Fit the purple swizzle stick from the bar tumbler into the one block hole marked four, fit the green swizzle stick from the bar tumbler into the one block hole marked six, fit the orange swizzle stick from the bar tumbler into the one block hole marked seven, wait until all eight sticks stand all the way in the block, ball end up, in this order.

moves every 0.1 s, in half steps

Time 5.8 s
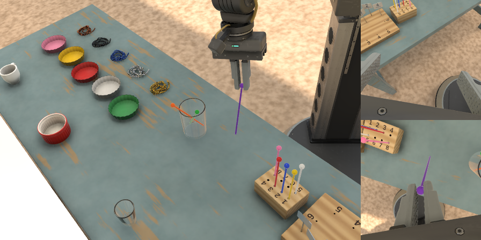C547 R518655406506598479409514539010e485567475 L629640390426568500512514598110e738613392

R542520385517530485500
R538522387517528485500
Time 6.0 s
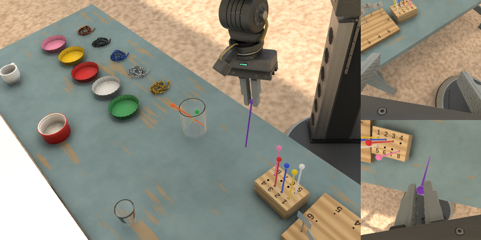C547 R522657395509599485414515549010e492562461 L629640390426568500512514598110e738613392

R532524391515528484500
R527524404510524487500
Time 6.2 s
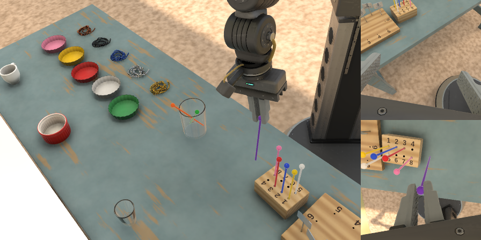C547 R526659384513599490420516557010e497563448 L629640390426568500512514598110e738613392

R522524420507518491500
R518516445504510495500
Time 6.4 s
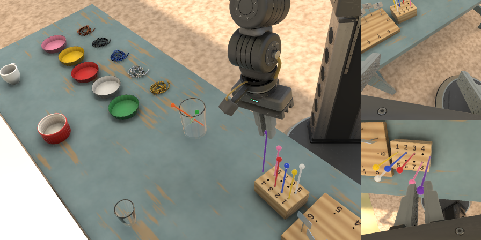C547 R528662377515598492423517562010e502565440 L629640390426568500512514598110e738613392

R512510466
R505504484
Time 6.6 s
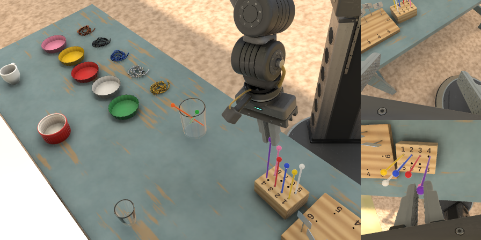C547 R529663374515598492424517563010e504566436 L629640390426568500512514598110e738613392

hold
hold
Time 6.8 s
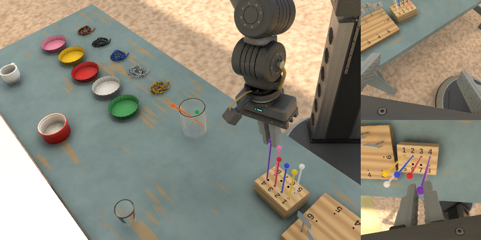C547 R529663374515598491424517563010e504566436 L629640390426568500512514598110e738613392

R500500500
hold
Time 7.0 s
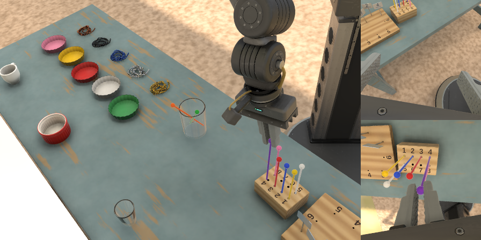C547 R529663374515598491424517563010e504566436 L629640390426568500512514598110e738613392

hold
R503500500501500498500
